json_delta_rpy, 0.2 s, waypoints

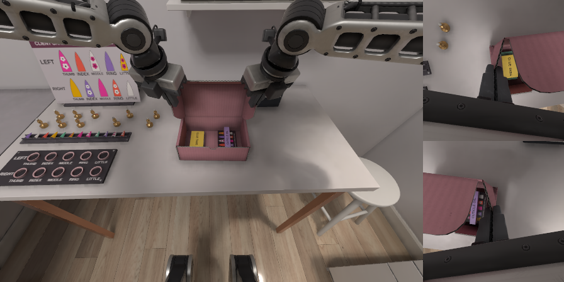R 491 -120 172, 34 10 -94, 32 -95 2, 2. L 494 107 172, 33 -11 -94, -35 -94 -2, 2. Base. Head 0 50. Camera 116 0 450, 64 0 -77, 0 -100 0

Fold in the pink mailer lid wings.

{"right": {"position": {"x": -6.9, "y": 16.3, "z": -4.1}, "rotation": {"roll": 1.6, "pitch": -1.5, "yaw": -19.5}, "grip": 0.00}, "left": {"position": {"x": -7.0, "y": -15.9, "z": -3.1}, "rotation": {"roll": -1.6, "pitch": -1.7, "yaw": 19.6}, "grip": 0.00}, "base": {"forward": 0.1, "left": 0.0, "turn_left": 0.0}, "head": {"pan": 0.0, "tilt": -0.1}}
